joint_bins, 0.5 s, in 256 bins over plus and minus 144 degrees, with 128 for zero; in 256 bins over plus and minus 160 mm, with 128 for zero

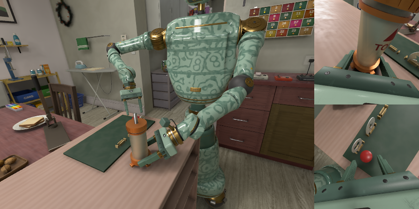R joints 59 81 -90 130 59 -43 -146, 371 -279 62, 39 33 -86, 65 -76 0, 61. L joints 50 -3 -55 43 -95 26 -70, 612 -115 24, 48 -77 -42, -85 -53 1, 71. Torso joints 353. Base. Camera 960 111 379, -85 -37 -38, -38 92 -6

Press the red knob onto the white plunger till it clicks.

126 123 127 123 124 129 131 141 128 128 128 128 128 128 128 142 128 128 128 128
